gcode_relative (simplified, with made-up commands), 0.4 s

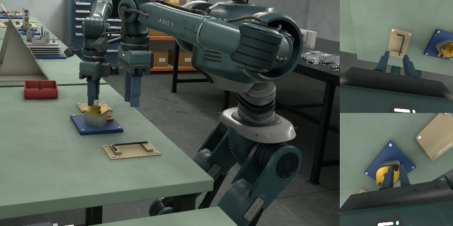R 452 -47 64, 1 0 -100, -54 -84 -1, 16. L 419 212 139, 0 0 -100, -1 -100 0, 38. Base. Camera 735 1183 417, -38 -88 -29, -92 38 7

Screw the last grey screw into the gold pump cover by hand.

T1 G91 G1 X0.0 Y0.0 Z0.0 A0.1 B0.1 C-8.2 S0.4
